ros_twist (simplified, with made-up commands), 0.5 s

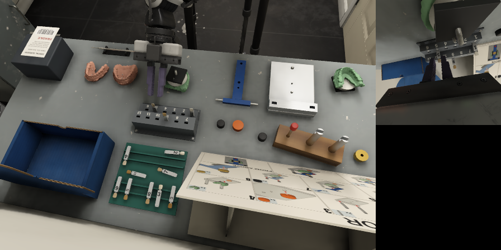R 664 -236 64, 76 -17 -62, 21 98 -1, 15. Base. Camera 1018 -112 609, -42 -7 -90, 2 100 -9

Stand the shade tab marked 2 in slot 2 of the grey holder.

twist: {linear: {x: -0.012, y: 0.002, z: 0.012}, angular: {x: 0.00, y: 0.00, z: 0.00}}
gripper: {position: 0.015}
cmd_vel: {linear: {x: 0.000, y: 0.000}, angular: {z: 0.000}}
